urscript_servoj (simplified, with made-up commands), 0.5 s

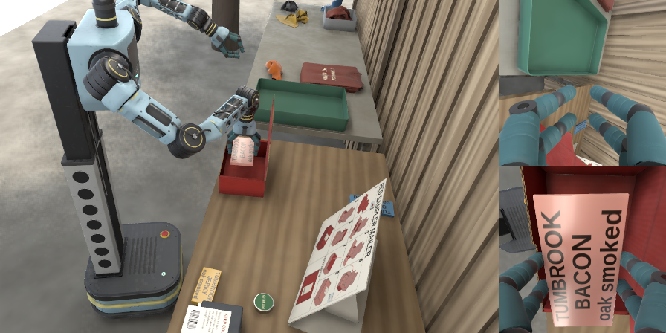R joints 46 15 -56 81 45 -100 60, 488 -66 911, -2 -1 -100, 98 -18 -1, 79, tips 18 -48 131, 19 47 131, -19 47 131, -19 -48 132. L joints 32 101 -40 130 52 -35 -124, 513 352 1127, 80 -8 -60, 60 0 80, 14, tips 19 16 131, 19 -15 131, -19 -15 131, -19 15 131. Torso joints 792. Base. Camera 295 -1238 1770, 15 77 -62, 99 -14 6
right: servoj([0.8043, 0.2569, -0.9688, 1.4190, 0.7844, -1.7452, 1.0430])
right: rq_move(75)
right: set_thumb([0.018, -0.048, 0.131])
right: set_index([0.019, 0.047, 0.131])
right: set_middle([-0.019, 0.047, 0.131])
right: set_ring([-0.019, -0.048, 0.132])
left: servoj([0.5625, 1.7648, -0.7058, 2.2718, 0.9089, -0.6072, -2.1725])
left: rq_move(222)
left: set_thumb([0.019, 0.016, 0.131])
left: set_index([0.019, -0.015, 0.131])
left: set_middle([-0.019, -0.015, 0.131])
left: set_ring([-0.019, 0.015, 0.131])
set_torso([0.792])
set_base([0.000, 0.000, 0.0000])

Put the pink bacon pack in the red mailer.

right: servoj([0.7399, 0.1566, -1.0204, 1.1301, 0.6878, -1.4878, 0.9980])
right: rq_move(109)
right: set_thumb([0.018, -0.037, 0.131])
right: set_index([0.019, 0.029, 0.131])
right: set_middle([-0.019, 0.030, 0.131])
right: set_ring([-0.019, -0.030, 0.131])
left: servoj([0.5622, 1.7659, -0.7069, 2.2715, 0.9097, -0.6043, -2.1732])
left: set_ring([-0.019, 0.016, 0.131])
set_base([0.000, 0.000, -0.0003])
